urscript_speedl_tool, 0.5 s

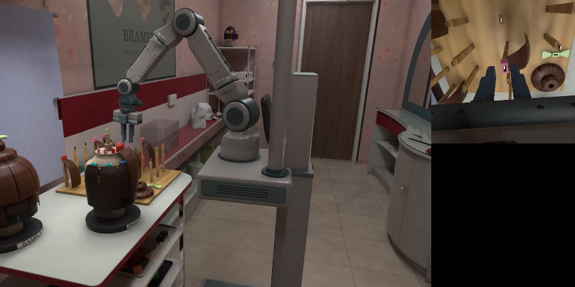R -369 355 1312, -8 100 2, 96 8 -26, 22. Base. Camera 1355, 0 27 96, 100 -2 0

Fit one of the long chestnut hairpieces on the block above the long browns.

speedl(in_tool([-0.001, 0.003, 0.042, 0.02, 0.01, -0.02]), a=5)
rq_move(205)
set_base([0.000, 0.000, 0.000])
